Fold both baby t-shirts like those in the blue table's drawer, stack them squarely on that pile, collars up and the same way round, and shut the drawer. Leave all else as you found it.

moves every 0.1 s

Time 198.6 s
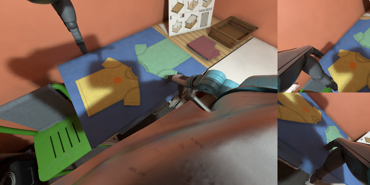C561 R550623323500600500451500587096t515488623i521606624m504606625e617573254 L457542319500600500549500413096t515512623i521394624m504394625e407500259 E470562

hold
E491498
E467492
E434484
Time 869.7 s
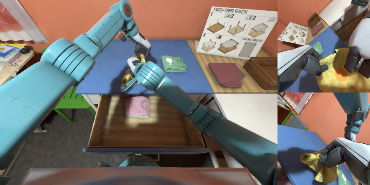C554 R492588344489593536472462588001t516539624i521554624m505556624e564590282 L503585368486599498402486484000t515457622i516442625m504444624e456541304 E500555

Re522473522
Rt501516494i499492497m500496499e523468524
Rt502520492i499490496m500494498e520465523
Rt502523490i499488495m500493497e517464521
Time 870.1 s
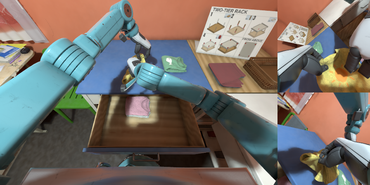C554 R492588344489593536472462588001t516539624i521554624m504556625e573578291 L503585368486599498402486484000t515457622i516442625m504444624e456541304 E500555

Rt501516494i499492497m500496498e514462519
Rt501515494i499493497e512461518
Re509461516
Re505473510
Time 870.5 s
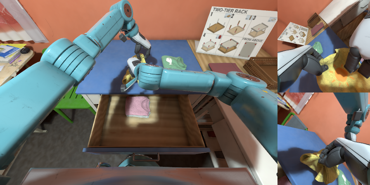C554 R492588344489593536472462588001t516539624i521554624m504556624e578562298 L503585368486599498402486484000t515457622i516442625m504444624e456541304 E500555

hold
hold
hold
hold
hold
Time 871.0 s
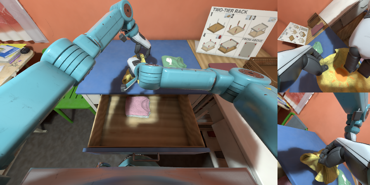C554 R492588344489593536472462588001t516539624i521555624m504556624e578559299 L503585368486599498402486484000t515457622i516442625m504444624e456541304 E500555

hold
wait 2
R500501491500497498500 L500501493502501501500
R500502483500493497500 L500503484505503501500
R499503479501491496500 L499506478506503502500
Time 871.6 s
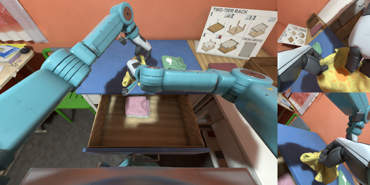C554 R492589339489593535466463586001t516539624i521555624m504556624e579559299 L503586364485599503402486485000t515457622i516442625m504444624e450548304 E500555

R499503476501490495500 L499506473506504502500e470530496
R499504470501488494500 L500507468507506502500e470527494
R499505467501486494500 L500508464508507502500
R498505465501485494500e507495499 L500508463509506502500
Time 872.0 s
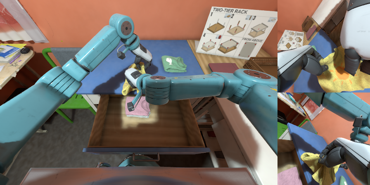C554 R492591327490593536448465578001t516539624i521555624m504556624e582559298 L503589351483597515402484491000t515457622i516442625m504444624e438560302 E500555

R499508466502485495500e507497498 L500510464509506503500
R499512468505485496500 L499513466508506503500
R499516469506485497500 L499516468507506503500
R499516469506485497500 L498516469507506503500
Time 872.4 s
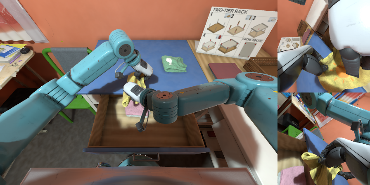C554 R491596314487591540431463562001t516540624i521555624m504556624e586560296 L502594338481594529402481497000t515457622i516442625m504444624e430569297 E500555

R498516469506485498500 L498516469508506503500
R499517470507485498500e508508493 L498516469508505503500
R500522476507486498500e509509492 L499523475508506502500
R500529487508487499500e511512489 L499532486508506501500
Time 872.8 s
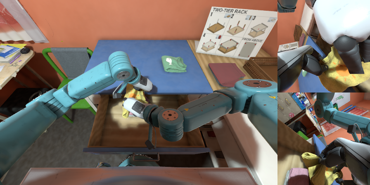C554 R490602304482587545420460545001t516540624i521555624m504556624e589564293 L502601328480590540403478502000t515457622i516442625m504444624e424576293 E500555

R500535494508488500500e512516486 L499538493509507500500
R501537497508489500500e511516485 L499540496509507499500
R502528497506492500500e508511489 L500530496507505499500
R501514498e504505495 L500514498
